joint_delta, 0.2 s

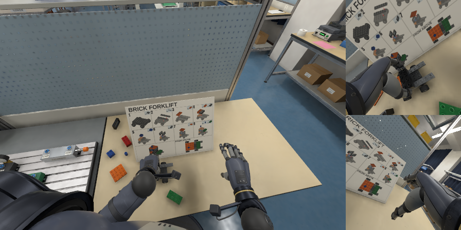R joints -29 27 -25 135 -37 -29 48, 388 -121 966, 62 17 -77, 74 20 64, 96, tips 15 -12 123, 21 106 124, 4 106 125, -13 107 122, -28 104 102. L joints -25 14 -29 132 -29 -79 55, 316 148 862, 2 -5 -100, -92 -38 0, 59, tips 14 -9 124, 23 -83 125, 6 -83 126, -10 -43 56, -22 -42 51. Torso joints 800. Base. Head 15 50. Camera 125 20 1508, 63 17 -76, 26 -97 0

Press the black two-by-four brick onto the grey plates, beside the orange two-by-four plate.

R501500500500501499500500t500500500i500500500m500500500r500500500l500500500 L500500501497501503501485t501483498i500508499m500507499r500500500l501501501
